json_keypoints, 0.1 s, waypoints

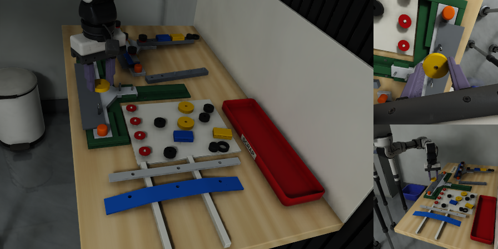R 564 60 99, 0 -1 -100, -90 -44 0, 40. Base. Camera 512 -601 536, 31 71 -64, 95 -29 15
{"arm": {"points": [563.1, 61.8, 219.1, 590.3, 73.4, 99.1, 536.7, 47.1, 99.2]}, "base": [0.0, 0.0, 0.000]}

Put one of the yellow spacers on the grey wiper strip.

{"arm": {"points": [559.3, 47.6, 199.1, 584.0, 57.8, 79.0, 534.3, 34.0, 79.4]}, "base": [-0.1, 0.1, 0.000]}
